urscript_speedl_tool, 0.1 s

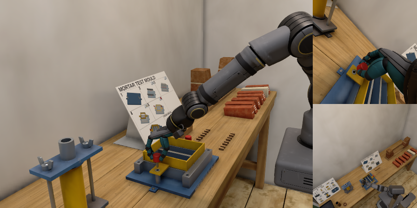R -12 402 761, -7 100 0, -86 -6 51, 17, tips 14 26 103, 21 56 104, 4 56 103. Base. Camera 508, -1 29 96, 100 4 0

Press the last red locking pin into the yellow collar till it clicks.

speedl(in_tool([0.001, 0.001, 0.013, 0.00, 0.00, 0.00]), a=5)
rq_move(247)
set_thumb([0.000, 0.000, 0.000])
set_index([0.000, 0.000, 0.000])
set_middle([0.000, 0.000, 0.000])
set_base([0.000, 0.000, 0.00])
